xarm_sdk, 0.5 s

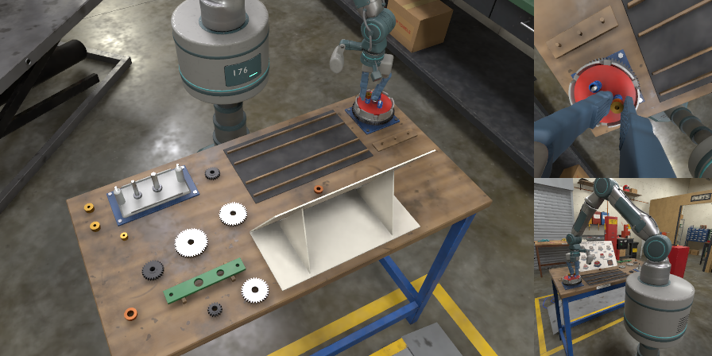R 533 237 85, 0 1 -100, -72 -70 0, 18. Base. Camera 1384 -624 1084, -55 32 -77, 52 86 -1
arm.set_servo_cartesian([532.8, 236.8, 84.5, -179.8, 0.3, -45.7])
arm.set_gripper_position(167)
base.move(0.0, 0.0, 0.0)

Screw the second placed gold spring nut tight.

arm.set_servo_cartesian([532.3, 243.8, 85.1, -179.7, 0.0, -86.7])
arm.set_gripper_position(0)
